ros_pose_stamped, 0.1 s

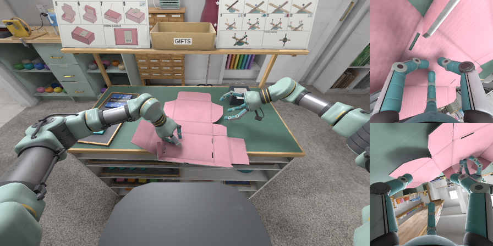R 608 -203 116, 20 80 -57, -55 57 61, 85, tips 0 -51 146, 44 25 147, -44 25 146. L 493 36 17, 4 -40 -91, 85 -47 25, 24, tips 0 23 147, 13 -7 142, -20 -11 146. Base. Head 0 46. Camera 102 -2 544, 69 0 -72, 0 -100 0
right_pose: {position: {x: 0.6084, y: -0.2026, z: 0.1157}, orientation: {x: -0.216, y: 0.860, z: 0.409, w: 0.217}}
right_gripper: {position: 0.0854}
right_thumb: {thumb_x: 0.0000, thumb_y: -0.0510, thumb_z: 0.1464}
right_index: {index_x: 0.0439, index_y: 0.0252, index_z: 0.1469}
right_middle: {middle_x: -0.0438, middle_y: 0.0252, middle_z: 0.1464}
left_pose: {position: {x: 0.4926, y: 0.0361, z: 0.0173}, orientation: {x: 0.853, y: 0.479, z: -0.082, w: 0.191}}
left_gripper: {position: 0.0242}
left_thumb: {thumb_x: 0.0000, thumb_y: 0.0228, thumb_z: 0.1466}
left_index: {index_x: 0.0127, index_y: -0.0074, index_z: 0.1420}
left_middle: {middle_x: -0.0199, middle_y: -0.0110, middle_z: 0.1462}
base: {forward: 0.0000, left: 0.0000, turn_left: 0.000}
head: {pan: 0.001, tilt: 0.803}

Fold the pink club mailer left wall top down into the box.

right_pose: {position: {x: 0.6453, y: -0.2147, z: 0.0800}, orientation: {x: -0.121, y: 0.845, z: 0.460, w: 0.245}}
right_gripper: {position: 0.0882}
right_thumb: {thumb_x: 0.0000, thumb_y: -0.0523, thumb_z: 0.1464}
right_index: {index_x: 0.0456, index_y: 0.0259, index_z: 0.1469}
right_middle: {middle_x: -0.0453, middle_y: 0.0258, middle_z: 0.1464}
left_pose: {position: {x: 0.4900, y: 0.0377, z: 0.0003}, orientation: {x: 0.852, y: 0.481, z: -0.088, w: 0.190}}
left_gripper: {position: 0.0580}
left_thumb: {thumb_x: 0.0000, thumb_y: 0.0227, thumb_z: 0.1466}
left_index: {index_x: 0.0582, index_y: -0.0324, index_z: 0.1490}
left_middle: {middle_x: -0.0198, middle_y: -0.0111, middle_z: 0.1460}
head: {pan: 0.002, tilt: 0.803}
